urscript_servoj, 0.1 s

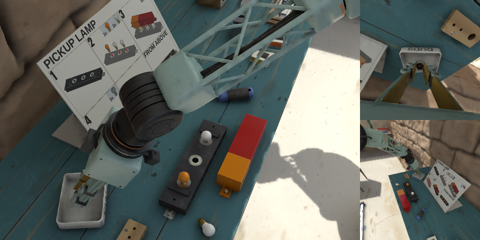R joints -39 76 48 -20 29 -146, 1014 724 49, 47 17 -86, -34 94 0, 24. Torso joints 243. Camera 623 1045 801, 28 -60 -75, -90 -43 0
servoj([-0.6792, 1.3273, 0.8295, -0.3440, 0.5043, -2.5474])
rq_move(220)
set_torso([0.243])

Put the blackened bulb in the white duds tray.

servoj([-0.6815, 1.3188, 0.8645, -0.3598, 0.4830, -2.5273])
rq_move(228)
